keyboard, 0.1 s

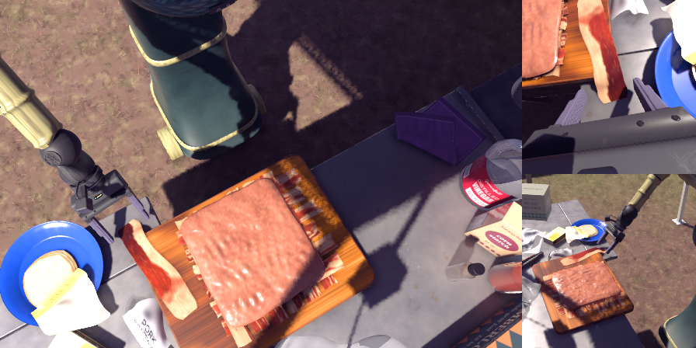R -298 911 164, 40 74 -55, -82 2 -58, 80. Camera 939, 0 95 30, 100 0 0

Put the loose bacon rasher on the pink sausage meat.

> f2 s1 x5
